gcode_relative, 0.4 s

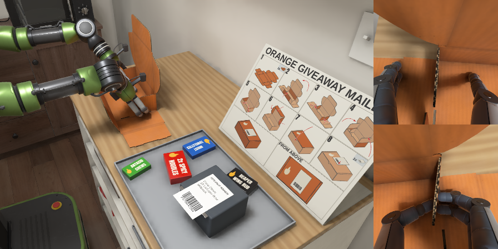R 563 -118 8, 48 -2 -88, -2 -100 1, 0, tips 0 -7 129, 12 11 132, -12 7 128. L 575 96 19, 51 3 -86, -1 -100 -4, 126, tips 0 76 145, 12 -74 147, -12 -75 147. Base. Camera 331 -964 624, 34 71 -62, 90 -43 1

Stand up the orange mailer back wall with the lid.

T1 G91 G1 X-1.0 Y0.1 Z-10.5
T1 M100 (thumb) 0.0 -1.3 2.2
T1 M100 (index) 0.0 2.0 1.0
T1 M100 (middle) 0.0 3.7 3.3
T2 G91 G1 X-0.7 Y0.1 Z0.5 A0.0 B0.0 C0.0 S117.9
